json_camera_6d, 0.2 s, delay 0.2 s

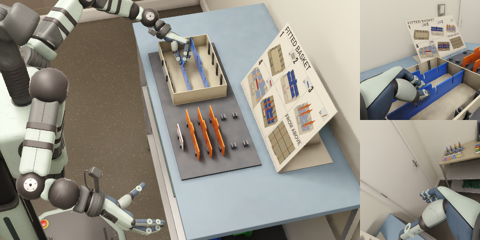R -67 197 1240, 81 -24 53, 45 84 -30, 81, tips 13 -10 103, 18 89 104, 3 90 105, -11 90 102. L 11 -218 1975, 16 97 18, -99 16 -1, 2, tips 13 -30 105, 18 -44 106, 3 -45 104, -11 -42 102. Base. Camera 1432, -2 -65 -76
{"right": {"position": [-0.067, 0.197, 1.240], "rotation": [0.378, -0.479, -0.793, 0.447, 0.844, -0.297], "gripper": 0.081, "thumb": [0.013, -0.010, 0.103], "index": [0.018, 0.089, 0.104], "middle": [0.003, 0.090, 0.105], "ring": [-0.011, 0.090, 0.102]}, "left": {"position": [0.011, -0.218, 1.975], "rotation": [0.042, 0.175, -0.984, -0.987, 0.160, -0.014], "gripper": 0.002, "thumb": [0.013, -0.030, 0.105], "index": [0.018, -0.044, 0.106], "middle": [0.003, -0.045, 0.104], "ring": [-0.011, -0.042, 0.102]}, "base": [0.000, 0.000, 0.000]}

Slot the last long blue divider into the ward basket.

{"right": {"position": [-0.067, 0.197, 1.240], "rotation": [0.379, -0.478, -0.793, 0.446, 0.844, -0.296], "gripper": 0.081, "thumb": [0.013, -0.010, 0.103], "index": [0.018, 0.089, 0.104], "middle": [0.003, 0.090, 0.105], "ring": [-0.011, 0.090, 0.102]}, "left": {"position": [0.011, -0.218, 1.974], "rotation": [0.042, 0.176, -0.984, -0.987, 0.160, -0.014], "gripper": 0.015, "thumb": [0.013, -0.023, 0.104], "index": [0.018, -0.055, 0.105], "middle": [0.003, -0.054, 0.104], "ring": [-0.011, -0.051, 0.103]}, "base": [0.000, 0.000, 0.000]}
